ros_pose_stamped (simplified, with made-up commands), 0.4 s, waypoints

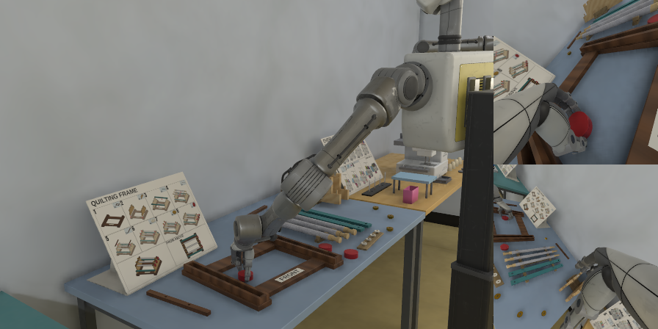R 532 -431 534, 0 0 -100, 77 64 0, 104, tips 9 -10 133, 25 112 135, 6 113 135, -11 113 131. L 473 466 18, 0 0 -100, -92 40 0, 44, tips 13 -19 134, 26 -81 135, 7 -79 135, -11 -43 69. Base. Camera -725 1384 739, 77 -60 -22, -62 -78 -3
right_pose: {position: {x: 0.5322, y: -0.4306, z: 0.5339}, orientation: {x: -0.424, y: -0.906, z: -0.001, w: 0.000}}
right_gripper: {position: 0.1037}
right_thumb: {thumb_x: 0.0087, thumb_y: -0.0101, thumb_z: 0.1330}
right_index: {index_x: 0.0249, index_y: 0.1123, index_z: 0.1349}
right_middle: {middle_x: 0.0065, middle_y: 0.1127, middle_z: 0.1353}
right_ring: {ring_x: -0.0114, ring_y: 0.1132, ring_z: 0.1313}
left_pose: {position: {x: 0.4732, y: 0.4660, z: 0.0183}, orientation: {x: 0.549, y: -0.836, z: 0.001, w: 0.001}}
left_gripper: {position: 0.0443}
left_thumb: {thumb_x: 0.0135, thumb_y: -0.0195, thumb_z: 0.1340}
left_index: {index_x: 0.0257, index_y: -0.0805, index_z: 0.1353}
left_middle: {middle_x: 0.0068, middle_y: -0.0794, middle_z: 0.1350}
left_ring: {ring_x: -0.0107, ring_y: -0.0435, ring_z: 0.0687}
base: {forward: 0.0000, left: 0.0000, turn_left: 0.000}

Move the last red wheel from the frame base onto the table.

right_pose: {position: {x: 0.5322, y: -0.4306, z: 0.5339}, orientation: {x: -0.424, y: -0.906, z: 0.002, w: 0.002}}
right_thumb: {thumb_x: 0.0088, thumb_y: -0.0099, thumb_z: 0.1331}
right_index: {index_x: 0.0249, index_y: 0.1122, index_z: 0.1349}
right_middle: {middle_x: 0.0065, middle_y: 0.1127, middle_z: 0.1354}
right_ring: {ring_x: -0.0114, ring_y: 0.1130, ring_z: 0.1314}
left_pose: {position: {x: 0.4716, y: 0.4656, z: 0.0409}, orientation: {x: 0.547, y: -0.837, z: 0.002, w: -0.001}}
left_gripper: {position: 0.0293}
left_thumb: {thumb_x: 0.0143, thumb_y: -0.0370, thumb_z: 0.1309}
left_index: {index_x: 0.0248, index_y: -0.0711, index_z: 0.1339}
left_middle: {middle_x: 0.0068, middle_y: -0.0709, middle_z: 0.1330}
left_ring: {ring_x: -0.0107, ring_y: -0.0440, ring_z: 0.0639}
